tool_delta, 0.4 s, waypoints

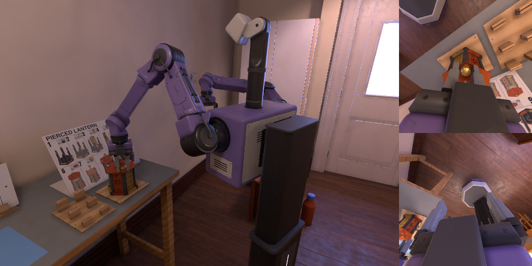R 43 340 1243, 0 100 0, 98 0 20, 94. L -330 464 856, -1 100 0, -95 -1 -30, 29. Base. Camera 607, 0 33 94, 100 -1 0

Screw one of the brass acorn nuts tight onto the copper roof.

R499499500 L500501500501500523471 B500500500
